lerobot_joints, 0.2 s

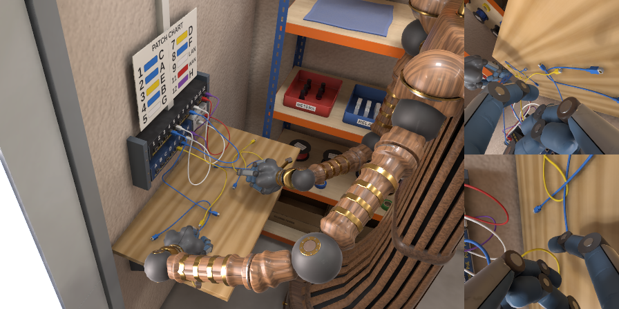R joints -19 1 -38 101 -58 -86 -66, 562 59 92, 81 -31 -50, -13 74 -66, 0, tips 0 20 149, 25 0 179, 0 -24 106, -25 0 179. L joints 74 71 -110 68 -44 77 68, 604 443 137, -2 -82 -57, 2 57 -82, 0, tips 0 -21 148, 19 0 179, 0 24 105, -20 0 178. Torso joints 483. Base. Camera 266 1226 1254, 22 -72 -66, -94 -34 5
{"right_j1.pos": -19.4, "right_j2.pos": 0.9, "right_j3.pos": -37.9, "right_j4.pos": 100.7, "right_j5.pos": -57.8, "right_j6.pos": -85.9, "right_j7.pos": -65.6, "right_grip.pos": 0, "right_thumb_x.pos": 0.0, "right_thumb_y.pos": 20.2, "right_thumb_z.pos": 149.3, "right_index_x.pos": 25.3, "right_index_y.pos": 0.3, "right_index_z.pos": 179.1, "right_middle_x.pos": 0.1, "right_middle_y.pos": -24.4, "right_middle_z.pos": 106.2, "right_ring_x.pos": -24.7, "right_ring_y.pos": 0.0, "right_ring_z.pos": 179.2, "left_j1.pos": 73.8, "left_j2.pos": 71.1, "left_j3.pos": -110.0, "left_j4.pos": 68.2, "left_j5.pos": -44.1, "left_j6.pos": 76.7, "left_j7.pos": 68.4, "left_grip.pos": 0, "left_thumb_x.pos": 0.0, "left_thumb_y.pos": -20.8, "left_thumb_z.pos": 147.5, "left_index_x.pos": 19.2, "left_index_y.pos": 0.4, "left_index_z.pos": 178.7, "left_middle_x.pos": 0.0, "left_middle_y.pos": 24.1, "left_middle_z.pos": 104.8, "left_ring_x.pos": -19.7, "left_ring_y.pos": -0.3, "left_ring_z.pos": 178.5, "t1.pos": 483.0, "forward.pos": 0.0, "left.pos": 0.0, "turn_left.pos": 0.0}

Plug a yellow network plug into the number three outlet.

{"right_j1.pos": -20.2, "right_j2.pos": 2.5, "right_j3.pos": -38.8, "right_j4.pos": 96.3, "right_j5.pos": -59.6, "right_j6.pos": -83.8, "right_j7.pos": -68.9, "right_grip.pos": 0, "right_thumb_x.pos": 0.0, "right_thumb_y.pos": 25.9, "right_thumb_z.pos": 143.1, "right_index_x.pos": 25.2, "right_index_y.pos": 0.3, "right_index_z.pos": 179.1, "right_middle_x.pos": 0.1, "right_middle_y.pos": -25.7, "right_middle_z.pos": 112.5, "right_ring_x.pos": -25.3, "right_ring_y.pos": 0.0, "right_ring_z.pos": 178.8, "left_j1.pos": 73.8, "left_j2.pos": 71.1, "left_j3.pos": -110.0, "left_j4.pos": 68.2, "left_j5.pos": -44.1, "left_j6.pos": 76.7, "left_j7.pos": 68.4, "left_grip.pos": 0, "left_thumb_x.pos": 0.0, "left_thumb_y.pos": -25.7, "left_thumb_z.pos": 139.4, "left_index_x.pos": 19.4, "left_index_y.pos": 0.4, "left_index_z.pos": 178.7, "left_middle_x.pos": 0.0, "left_middle_y.pos": 25.3, "left_middle_z.pos": 110.6, "left_ring_x.pos": -19.9, "left_ring_y.pos": -0.5, "left_ring_z.pos": 178.4, "t1.pos": 483.0, "forward.pos": 0.1, "left.pos": 0.0, "turn_left.pos": 0.0}
